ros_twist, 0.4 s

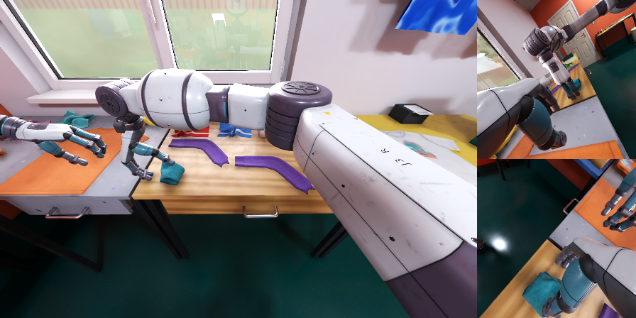R 671 293 808, 6 -52 -85, -11 85 -52, 92, tips 21 1 154, 30 113 155, 6 113 155. L 689 526 849, 11 -36 -93, -26 89 -37, 50, tips 21 -23 154, 30 -93 155, 5 -93 155. Base. Head 0 42. Camera 266 0 1220, 74 0 -67, 0 -100 0

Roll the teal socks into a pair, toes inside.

right_twist: {linear: {x: 0.000, y: 0.007, z: 0.013}, angular: {x: 0.04, y: 0.01, z: -0.02}}
right_gripper: {position: 0.097}
right_thumb: {thumb_x: 0.000, thumb_y: 0.000, thumb_z: 0.000}
right_index: {index_x: 0.000, index_y: -0.001, index_z: -0.002}
right_middle: {middle_x: 0.000, middle_y: 0.000, middle_z: 0.000}
left_twist: {linear: {x: 0.000, y: 0.000, z: 0.000}, angular: {x: 0.00, y: 0.00, z: 0.00}}
left_gripper: {position: 0.050}
left_thumb: {thumb_x: 0.000, thumb_y: 0.000, thumb_z: 0.000}
left_index: {index_x: 0.000, index_y: 0.000, index_z: 0.000}
left_middle: {middle_x: 0.000, middle_y: 0.000, middle_z: 0.000}
cmd_vel: {linear: {x: 0.000, y: 0.000}, angular: {z: 0.000}}
head: {pan: 0.00, tilt: 0.00}
